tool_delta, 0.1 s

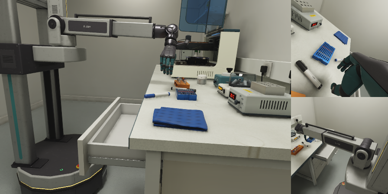R 137 104 991, 2 100 5, -24 6 -97, 46, tips 15 17 122, 21 78 123, 4 78 123, -12 79 120, -28 80 107. Camera 1009, 1 24 97, 100 -3 0

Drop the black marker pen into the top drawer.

R527463512501500513501t500499500i500500500m500500500r500500500l500500501
